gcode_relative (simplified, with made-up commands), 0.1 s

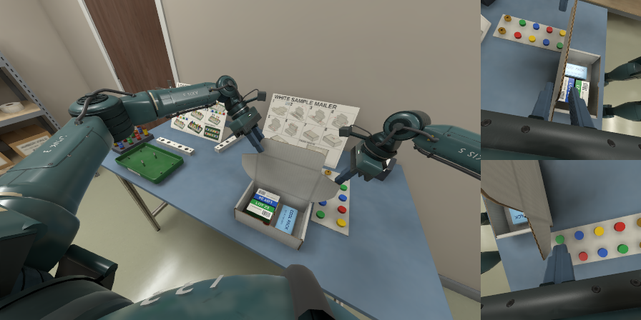R 529 -163 190, 4 27 -96, 98 -18 -1, 0. L 545 92 250, -11 -63 -76, -98 18 0, 26. Base. Head 18 40. Camera 110 26 557, 73 24 -65, 31 -95 0

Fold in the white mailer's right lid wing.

T1 G91 G1 X-7.4 Y2.9 Z-6.1 A1.2 B-0.1 C0.0 S0.3
T2 G91 G1 X-0.3 Y-1.1 Z-0.6 A0.0 B0.0 C0.0 S0.0
